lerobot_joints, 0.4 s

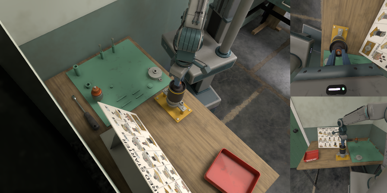R joints -47 9 1 106 0 65 110, 347 319 198, 0 0 -100, 88 47 0, 20. Torso joints 423. Camera 701 711 910, -24 -46 -86, -90 44 1
{"j1.pos": -47.4, "j2.pos": 8.8, "j3.pos": 0.7, "j4.pos": 106.1, "j5.pos": -0.2, "j6.pos": 65.1, "j7.pos": 110.2, "grip.pos": 18, "t1.pos": 422.9}

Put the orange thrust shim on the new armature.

{"j1.pos": -47.4, "j2.pos": 8.7, "j3.pos": 0.8, "j4.pos": 105.8, "j5.pos": -0.2, "j6.pos": 65.5, "j7.pos": 110.2, "grip.pos": 11, "t1.pos": 423.1}
